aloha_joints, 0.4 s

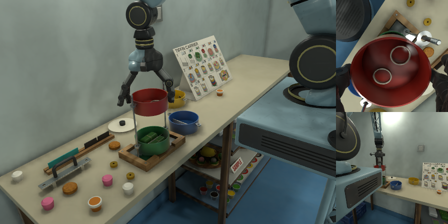R joints -3 21 17 125 -9 36 -11, 546 155 223, -1 1 -100, 80 60 0, 126, tips 0 -78 176, 30 96 176, 0 72 178, -30 99 175. Torso joints 557. Base. Camera -72 759 592, 59 -67 -45, -76 -64 -4
[-0.051, 0.360, 0.291, 2.182, -0.157, 0.623, -0.188, 0.83, 0.000, -0.078, 0.176, 0.030, 0.096, 0.176, 0.000, 0.072, 0.178, -0.030, 0.099, 0.175, 0.557, 0.000, 0.000, 0.000]

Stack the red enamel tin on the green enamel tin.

[-0.102, 0.489, 0.236, 2.209, -0.224, 0.466, -0.130, 0.73, 0.000, -0.064, 0.178, 0.030, 0.096, 0.176, 0.000, 0.050, 0.180, -0.030, 0.098, 0.175, 0.557, 0.000, 0.000, 0.000]
